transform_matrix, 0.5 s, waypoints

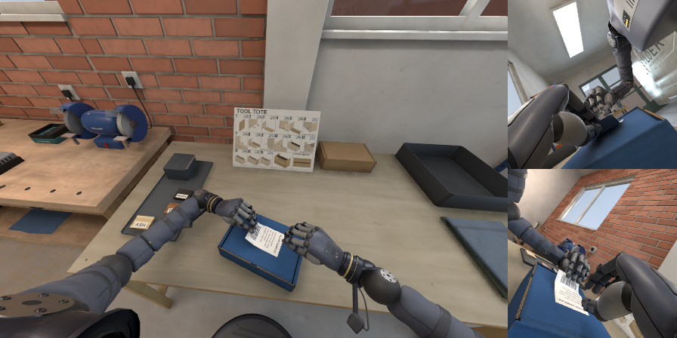R 361 -42 119, 32 72 -62, 24 57 79, 13, tips 15 33 124, 21 60 125, 4 60 125, -13 60 121, -27 63 109. L 389 80 103, -27 -85 -46, 16 43 -89, 0, tips 15 -40 125, 20 -50 126, 4 -50 126, -13 -48 122, -27 -49 109. Base. Head 11 43. Camera 131 16 616, 72 15 -68, 20 -98 0
right matrix: -0.917 0.243 0.316 0.361 0.399 0.566 0.722 -0.042 -0.003 0.788 -0.616 0.119; gripper: 0.013; thumb: 0.015 0.033 0.124; index: 0.021 0.060 0.125; middle: 0.004 0.060 0.125; ring: -0.013 0.060 0.121; little: -0.027 0.063 0.109
left matrix: -0.951 0.155 -0.267 0.389 0.308 0.430 -0.848 0.080 -0.017 -0.889 -0.457 0.103; gripper: 0.000; thumb: 0.015 -0.040 0.125; index: 0.020 -0.050 0.126; middle: 0.004 -0.050 0.126; ring: -0.013 -0.048 0.122; little: -0.027 -0.049 0.109
base: 0.000 0.000 0.000
head: 0.200 0.751

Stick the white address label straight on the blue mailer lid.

right matrix: -0.917 0.243 0.316 0.371 0.399 0.565 0.722 -0.015 -0.003 0.788 -0.616 0.113; gripper: 0.012; middle: 0.004 0.061 0.125; ring: -0.013 0.061 0.122
left matrix: -0.951 0.156 -0.268 0.389 0.309 0.433 -0.846 0.080 -0.016 -0.888 -0.460 0.103; gripper: 0.001; thumb: 0.016 -0.061 0.116; index: 0.020 -0.038 0.121; middle: 0.005 -0.043 0.122; ring: -0.013 -0.047 0.122
